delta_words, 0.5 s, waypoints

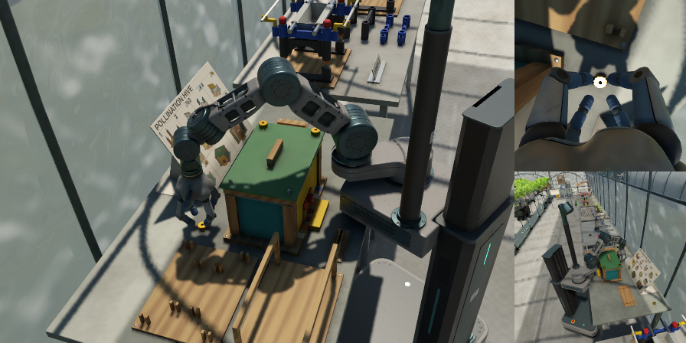R -239 1026 1089, 0 100 0, -65 0 76, 42, tips 0 -30 157, 31 0 157, 0 30 157, -31 0 158. Base. Camera 1061, -4 62 78, 100 7 0

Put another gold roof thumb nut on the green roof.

R down 14 open 1t500500500i500500500m500500500r500500499 B500500500
